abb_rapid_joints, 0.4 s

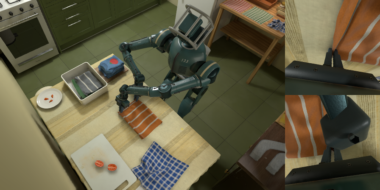R joints 66 42 -93 118 51 -74 76, 408 -114 776, 27 9 -96, 10 -99 -7, 10. L joints 77 -20 -105 36 72 -70 -113, 565 -103 776, 31 10 -95, -9 99 7, 6. Torso joints 348. Base. Camera 972 652 2180, -37 -44 -82, -78 63 1
T_ROB_R: MoveAbsJ [66.2,41.5,-92.7,117.6,50.7,-74.1,76.0], vmax, fine, tool0;
T_ROB_R: g_MoveTo 10.3;
T_ROB_L: MoveAbsJ [77.1,-19.6,-105.1,35.9,71.9,-69.9,-112.5], vmax, fine, tool0;
T_ROB_L: g_MoveTo 6.1;
Set_torso [348.0];
Set_base [0.0,0.0,0.0];

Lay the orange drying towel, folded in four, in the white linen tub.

T_ROB_R: MoveAbsJ [66.2,41.7,-92.8,117.7,50.8,-74.4,75.8], vmax, fine, tool0;
T_ROB_R: g_MoveTo 7.3;
T_ROB_L: MoveAbsJ [77.0,-19.7,-104.9,35.7,72.0,-69.4,-113.1], vmax, fine, tool0;
T_ROB_L: g_MoveTo 3.1;
Set_base [0.1,-0.1,0.0];
